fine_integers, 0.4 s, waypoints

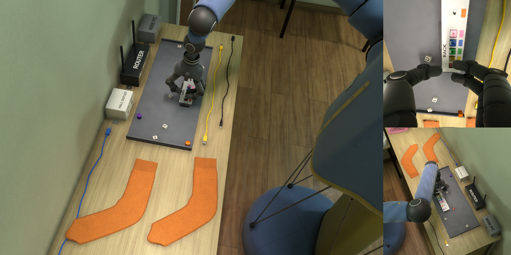R 703 13 53, 7 2 -100, -97 -25 -7, 19, tips 0 -22 158, 15 20 160, -15 19 160. Camera 315 925 1098, 22 -58 -79, -89 -44 8
70309,1264,5282,-24343,18904,-646,1860,0,-2150,15829,1517,1973,16016,-1517,1946,15964

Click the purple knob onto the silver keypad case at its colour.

76543,11279,7121,-27303,12388,-1903,1896,0,-2102,15817,1517,1962,16005,-1517,2008,16001
